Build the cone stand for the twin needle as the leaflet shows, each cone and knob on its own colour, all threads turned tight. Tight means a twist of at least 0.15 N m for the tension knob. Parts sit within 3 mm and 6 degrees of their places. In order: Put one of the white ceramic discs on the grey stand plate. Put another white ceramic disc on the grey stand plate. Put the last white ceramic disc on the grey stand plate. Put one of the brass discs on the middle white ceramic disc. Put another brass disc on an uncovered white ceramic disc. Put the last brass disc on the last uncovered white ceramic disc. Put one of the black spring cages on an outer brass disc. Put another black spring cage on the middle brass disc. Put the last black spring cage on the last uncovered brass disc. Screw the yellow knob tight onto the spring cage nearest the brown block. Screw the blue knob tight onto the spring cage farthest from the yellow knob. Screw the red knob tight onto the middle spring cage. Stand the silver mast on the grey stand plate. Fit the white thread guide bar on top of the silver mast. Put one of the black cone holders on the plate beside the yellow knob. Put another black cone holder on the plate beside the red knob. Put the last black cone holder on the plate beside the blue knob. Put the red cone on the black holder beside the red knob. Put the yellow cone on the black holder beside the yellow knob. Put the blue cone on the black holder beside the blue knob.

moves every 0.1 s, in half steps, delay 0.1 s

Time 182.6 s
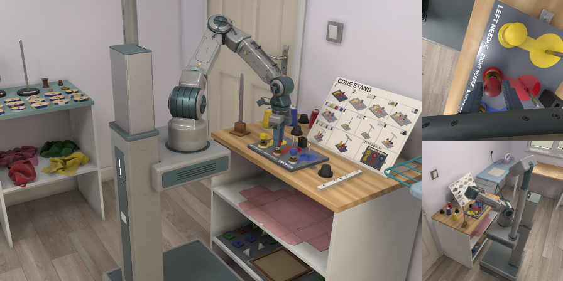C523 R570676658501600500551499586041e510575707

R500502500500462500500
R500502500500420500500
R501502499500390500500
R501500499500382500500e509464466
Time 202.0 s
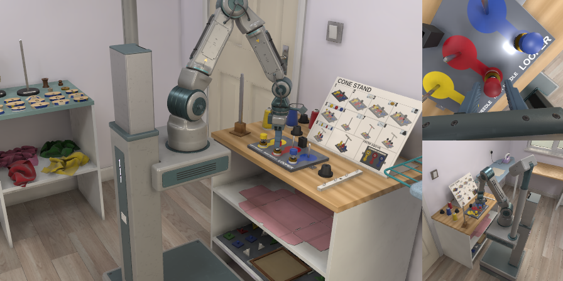C523 R570677658501600500484500401041e520546666

R500500500500388500500
R500500500500386500500
R500500500500386500500
R500500500500386500500
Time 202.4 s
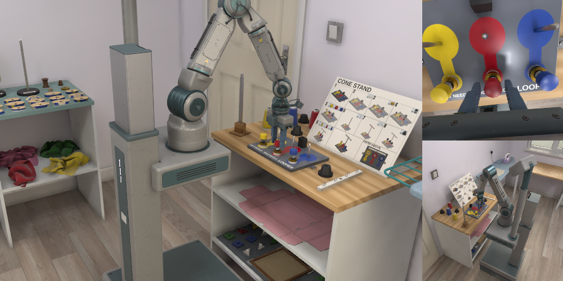C523 R570677658501600500558499419041e522544659

R500500500500386500500
R500500500500386500500
R500500500500388500500
R500498500500388500500e506498475
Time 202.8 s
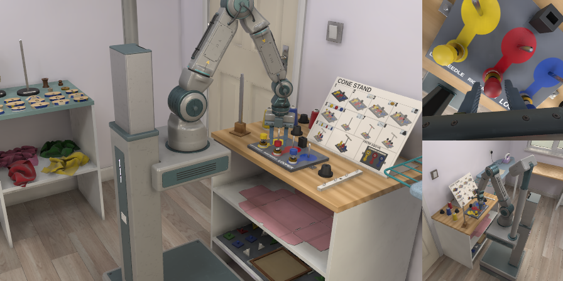C523 R570677658501600500599499484041e524543651

R500498500500388500500
R500500500500386500500
R500500500500386500500
R500500500500386500500
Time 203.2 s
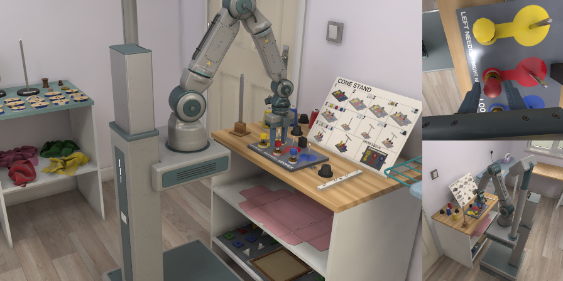C523 R570677658501600500581499558041e525543646

R500500500500388500500
R500500500500388500500
R500500500500386500500
R500500500500410500500
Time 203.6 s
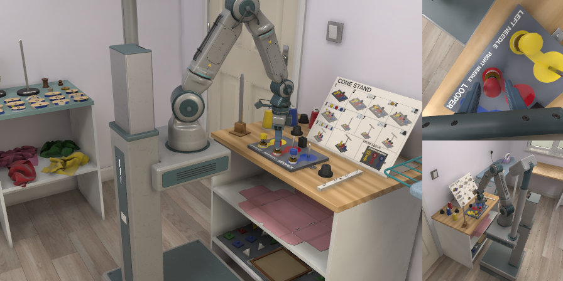C523 R570677658501600500516500599041e527543639

R499500499500452500500
hold
R500500500
R501500499500502500460
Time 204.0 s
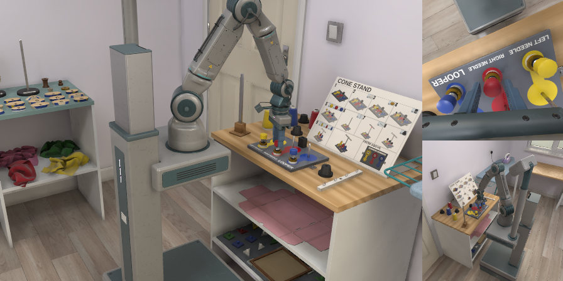C523 R570677658501600500475500597041e528544636

hold
R500500500500500500500
hold
hold
hold
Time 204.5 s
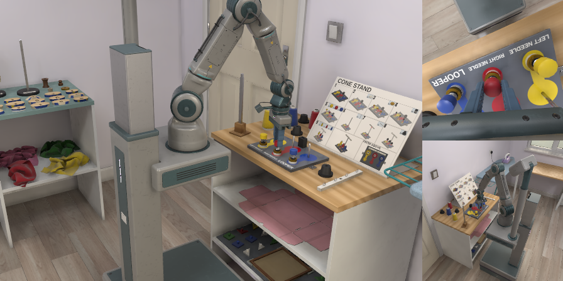C523 R570677658501600500475500597029e528544636

R500500500500544500500
R500500500500588500500
R500500500500614500500
R500500500500614500500
